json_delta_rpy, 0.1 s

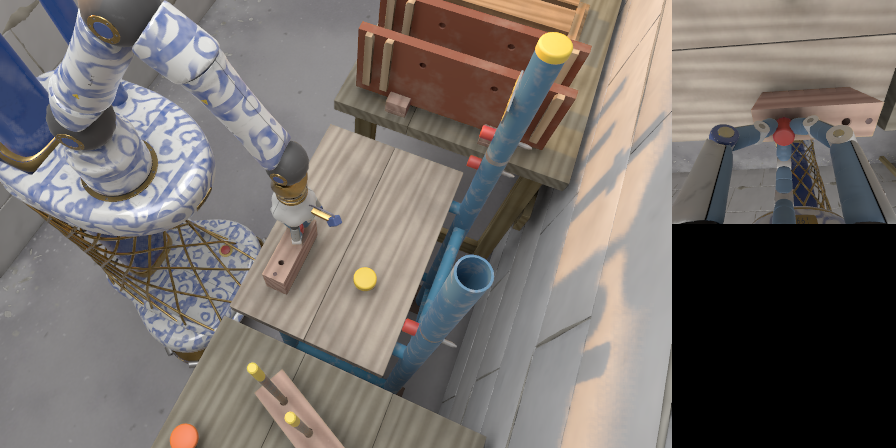R 443 66 917, 0 0 -100, -53 -85 0, 17, tips 0 -16 145, 14 8 145, -15 9 145. Base. Camera 714 -296 1869, -19 38 -90, 90 43 -1

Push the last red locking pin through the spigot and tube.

{"arm": {"grip": 0.10}}
